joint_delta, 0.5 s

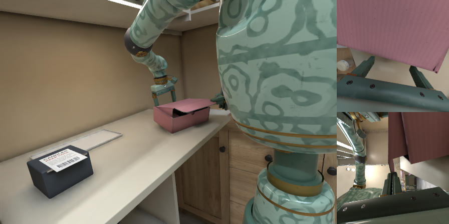R joints 38 36 -69 72 -45 75 -61, 388 -67 970, -13 99 -1, 18 2 -98, 2. L joints 76 11 -91 50 107 -80 71, 577 83 952, 6 -15 -99, -14 98 -15, 96. Torso joints 447. Base. Camera -232 472 1145, 87 -43 -25, -46 -88 -10

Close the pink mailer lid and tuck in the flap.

R520467561467438534212498 L488487467511487534516500 B500500500
